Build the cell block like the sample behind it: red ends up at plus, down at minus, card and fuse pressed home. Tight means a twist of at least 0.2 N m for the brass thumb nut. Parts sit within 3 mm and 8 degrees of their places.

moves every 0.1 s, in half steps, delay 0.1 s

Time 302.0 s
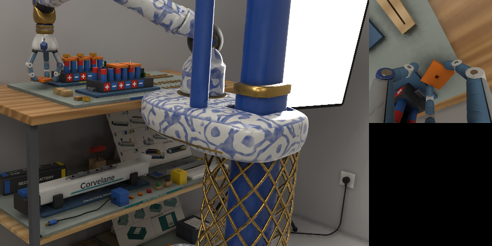C514 R380569655500600500405500531060t500464646i536518646m465518646e441488605

R552466485500562500500e529472459
R556468484500568500500e529476455
R558470483500570500500e528478457
R556470486499570498500e529480461
R556470486499570498500e529484461
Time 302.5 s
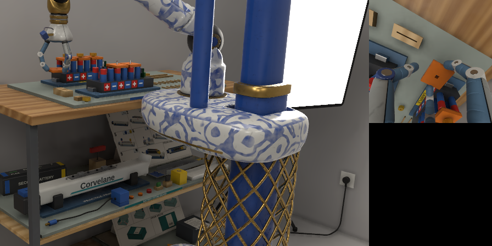C514 R394560652499600500436499577060t500464646i536518646m465518646e449480594

R556470486500570500500e529486461
R556470484500568500500e529488461
R558470483499568498500e530492463
R558470485499568498500e527496462
R556470486499570498500
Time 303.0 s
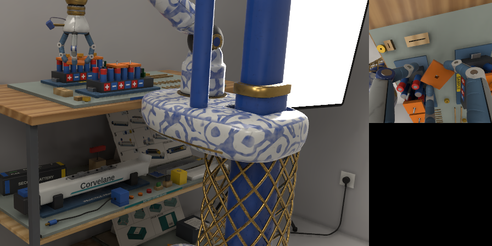C514 R409552648499600500496500600060t500464646i536518646m465518646e458476584

R556470486499570498500
R556472486499568498500
R554474485499566498500e517514463
R542492488499552498500
R527510493501534497500
